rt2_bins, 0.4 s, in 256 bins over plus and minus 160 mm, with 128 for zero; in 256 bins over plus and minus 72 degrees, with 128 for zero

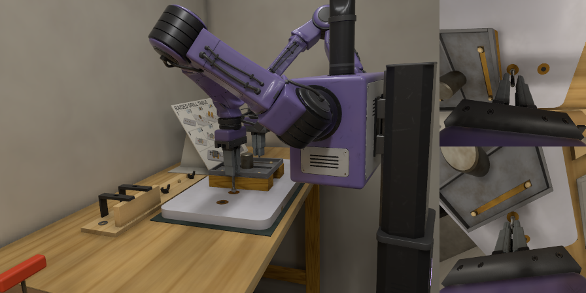R 371 -159 91, 0 1 -100, 99 -13 0, 9. L 333 87 92, 0 0 -100, 6 100 0, 16. Base. Camera -186 945 363, 54 -82 -20, -84 -54 -6

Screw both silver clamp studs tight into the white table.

0 128 128 128 128 128 131 197 128 128 128 128 128 124 254 128 128 128
